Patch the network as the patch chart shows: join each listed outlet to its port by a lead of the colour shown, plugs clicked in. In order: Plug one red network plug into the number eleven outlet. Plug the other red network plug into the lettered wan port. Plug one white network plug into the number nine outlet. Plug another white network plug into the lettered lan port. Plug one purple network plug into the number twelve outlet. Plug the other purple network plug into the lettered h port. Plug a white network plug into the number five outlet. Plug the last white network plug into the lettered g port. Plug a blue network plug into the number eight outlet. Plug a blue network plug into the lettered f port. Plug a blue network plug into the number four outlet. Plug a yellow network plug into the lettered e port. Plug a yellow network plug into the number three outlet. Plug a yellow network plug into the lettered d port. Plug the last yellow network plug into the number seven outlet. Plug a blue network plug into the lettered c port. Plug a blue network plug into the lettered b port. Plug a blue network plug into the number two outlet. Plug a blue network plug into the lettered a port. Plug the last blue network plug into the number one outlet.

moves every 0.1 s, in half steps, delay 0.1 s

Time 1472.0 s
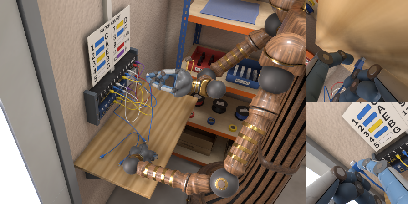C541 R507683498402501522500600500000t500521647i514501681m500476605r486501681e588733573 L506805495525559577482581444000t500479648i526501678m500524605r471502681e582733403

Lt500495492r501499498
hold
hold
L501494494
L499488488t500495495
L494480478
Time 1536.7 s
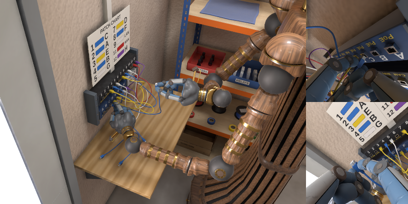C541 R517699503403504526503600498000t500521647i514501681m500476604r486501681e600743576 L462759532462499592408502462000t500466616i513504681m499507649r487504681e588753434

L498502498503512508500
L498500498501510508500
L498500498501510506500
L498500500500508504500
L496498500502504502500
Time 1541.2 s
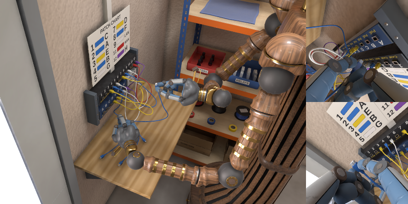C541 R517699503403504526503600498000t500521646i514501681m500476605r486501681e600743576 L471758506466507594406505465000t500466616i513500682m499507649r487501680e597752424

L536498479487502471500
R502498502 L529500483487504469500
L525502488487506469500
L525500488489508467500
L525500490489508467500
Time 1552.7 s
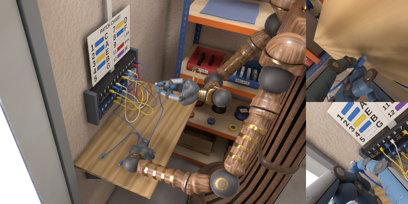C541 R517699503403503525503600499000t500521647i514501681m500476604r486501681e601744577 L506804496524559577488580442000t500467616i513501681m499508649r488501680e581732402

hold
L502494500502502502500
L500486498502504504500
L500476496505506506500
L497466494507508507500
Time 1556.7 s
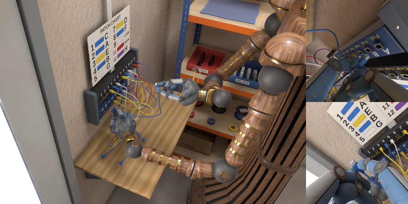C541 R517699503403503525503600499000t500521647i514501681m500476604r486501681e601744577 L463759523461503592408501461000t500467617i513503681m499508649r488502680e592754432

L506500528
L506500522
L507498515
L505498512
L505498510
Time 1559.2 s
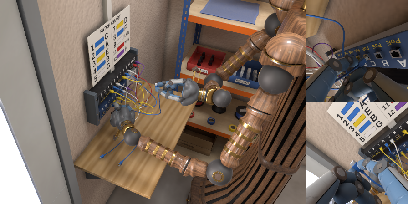C541 R517699503403503525503600499000t500521646i514501681m500476605r486501681e601744577 L463758531464517592412527461000t500467616i513503681m499508649r488501680e583747424

L502496502500500502500
L502496502500500504500
L505500506501500508500
L505500506501500508500
L504500504
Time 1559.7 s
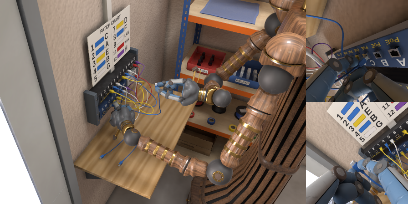C541 R517699503403503525503600499000t500521647i514501681m500476604r486501681e601744577 L463758532464516592411525461000t500467617i513503681m499508649r488502680e584748425

L504498502500500502500
hold
hold
L502498502500504504500
L502500500503508508500
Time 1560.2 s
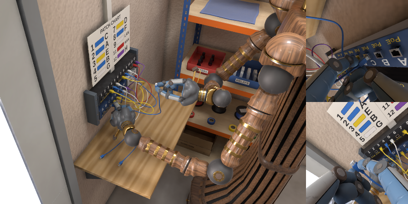C541 R517699503403503525503600499000t500521646i514501681m500476605r486501681e601744577 L463758532464515592411523461000t500467616i513504681m499508649r488502680e585748426

L500502500503512510500
L498502498503514510500
L498502496503514508500
L498502496503512508500
L498500498501510508500
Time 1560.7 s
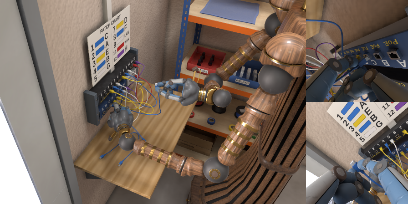C541 R517699503403503525503600499000t500521647i514501681m500476604r486501681e601744577 L463759531473510596406517472000t500467616i513503681m499508649r488501680e580747428

L498500500501510506500
L496500500502508504500
L496500502502504504500
hold
hold
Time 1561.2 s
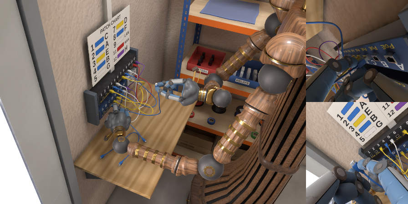C541 R517699503403503525503600499000t500521646i514501681m500476605r486501681e601744577 L462759530480507598403512480000t500467617i513501681m499508649r488500680e574745429

L504496502498496496500
L506496503495492492500
L508496505497486492500
L510494505497484492500
L510494505497484492500
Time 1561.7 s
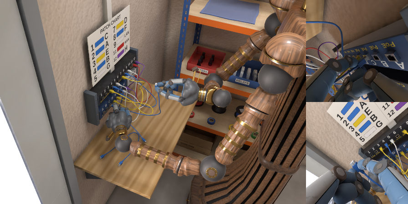C541 R517699503403503525503600499000t500521647i514501681m500476604r486501681e601744577 L462759530477509597404515476000t500467616i513502681m499508649r489500680e578746428

L510496503499486494500
L506498501500492498500
hold
L502498502
hold
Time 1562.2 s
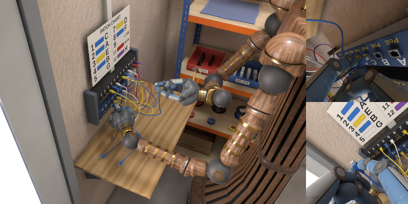C541 R517699503403503525503600499000t500521646i514501681m500476605r486501681e601744577 L463759531466512593408519465000t500467617i513504681m499508649r488502680e584749427

hold
hold
hold
L502496500500506498500
L502496500500510498500
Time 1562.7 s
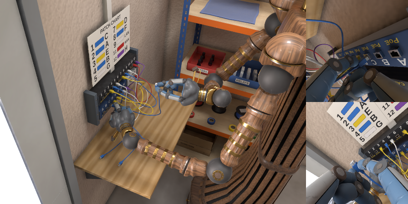C541 R517699503403503525503600499000t500521647i514501681m500475604r486501681e601744577 L463759531467512594408519465000t500467616i513504681m499508649r488502680e584749427

L500498500500510500500
L500498502500506502500
L502498500500504502500
L502496500500504502500
hold
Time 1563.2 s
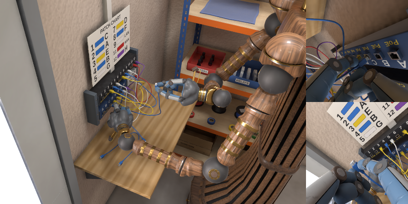C541 R517699503403503525503600499000t500521646i514501681m500476605r486501681e601744577 L463759531474512596406519472000t500467617i513503681m499508649r488502680e580746426

hold
hold
L504496502497496490500
L504492504496492480500
L502492504496494482500
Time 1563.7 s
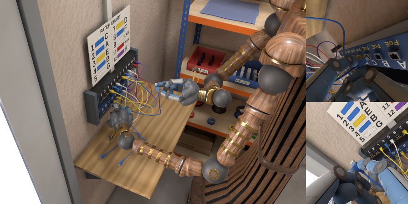C541 R517699503403503525503600499000t500521647i514501681m500475604r486501681e601744577 L463758531473514595407523470000t500467616i513503681m499508649r488501680e579746425

L500494502497498490500
L500496502498500496500
R502498502 L502496502
L502496504500500502500
L502496504500500504500
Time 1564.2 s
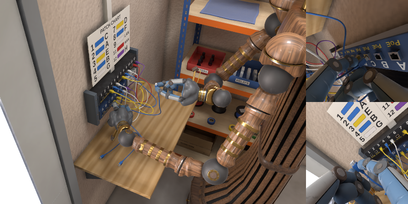C541 R517699503403503525503600499000t500521646i514501681m500476605r486501681e601744577 L463757531472518594410529468000t500467616i513503681m499508649r489501680e578744423

L504498504500500504500
L505498506500502504500
L502498504501504506500
L502500502503508506500
L500500500502510504500
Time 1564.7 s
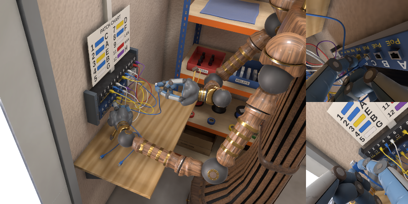C541 R517699503403503525503600499000t500521647i514501681m500475604r486501681e601744577 L463757531474516595408526470000t500467616i513503681m499508649r489502680e578744424

L498500498500512504500
L498500498500514504500
L498500500503514506500
L498498500503512506500
L498498500500510504500
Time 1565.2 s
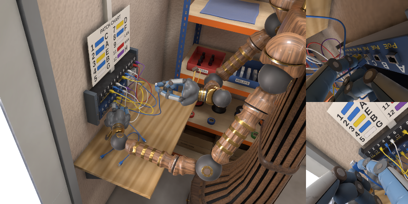C541 R517699503403503525503600499000t500521646i514501681m500476605r486501681e601744577 L462758531484514598404523481000t500467616i513502681m499508649r489501680e571741425

L500498500
hold
hold
hold
L500500502500502502500
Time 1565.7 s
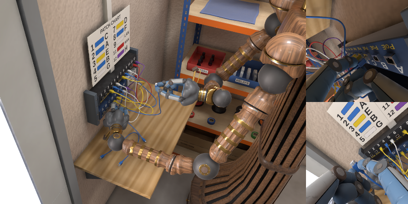C541 R517699503403503525503600499000t500521647i514501681m500475604r486501681e601744577 L462758530488513598403521486000t500467617i513502681m499508649r489501680e568739426

L500500502502504504500
L498500502503504506500
L498500500500504504500
L496498500500504504500
L496500502502504504500
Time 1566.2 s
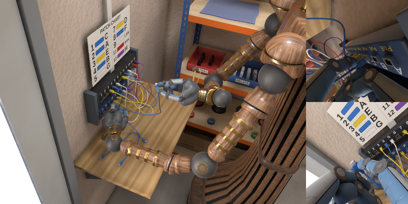C541 R517699503403503525503600499000t500521646i514501681m500476605r486501681e601744577 L461758530491512599402518489000t500467616i513501681m499508649r489500680e566739427

L496500502
L496498504500500500500
L496498504i495500497r502501499
L496498504t500499503i494501496r503502497
L496498504r505504497
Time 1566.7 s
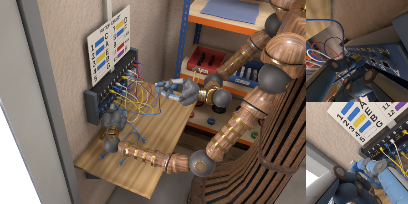C541 R517699503403503525503600499000t500521647i514501681m500475604r486501681e601744577 L460759530493510599402517491000t500467617i514498681m499508649r488498680e564737428

Li491504494r507507495
Lt500499504i487507493r509509495
Li484509491r511510494
hold
hold
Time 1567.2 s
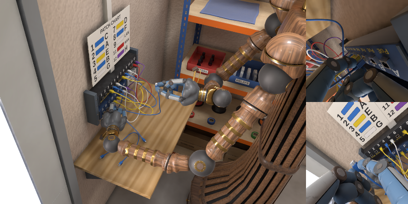C541 R517699503403503525503600499000t500521646i514501681m500476605r486501681e601744577 L460758530493510599402517492000t500467616i513500680m499508649r488501679e563737428

hold
L496500504501496506500
L498500504503492512500
L498500504505492512500
L498502504505492512500
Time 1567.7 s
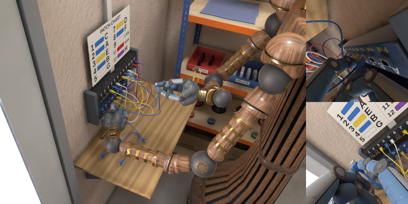C541 R517699503403503525503600499000t500521647i514501681m500475604r486501681e601744577 L460759530490508599401512489000t500467616i513500680m499508649r488502680e566739428

L496502504503490512500
L494502505503490512500i496500499r504497499
L494498505503494508500t500499505i494499498r507496498
L494500505502496504500t500499506i491501497r510495497
Li488506495r513498495
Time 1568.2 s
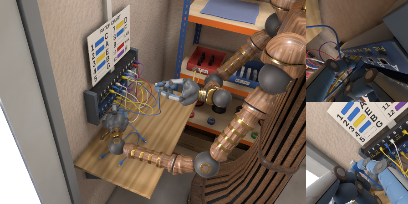C541 R517699503403503525503600499000t500521646i514501681m500476605r486501681e601744577 L460759530484504599401504484000t500467616i513496681m499508649r487498681e570743431

L500498504i485512493r515503492
Lt500499503i484512491r513508492
hold
Li494504496r505504496
Lt500499504i493506496r508504495
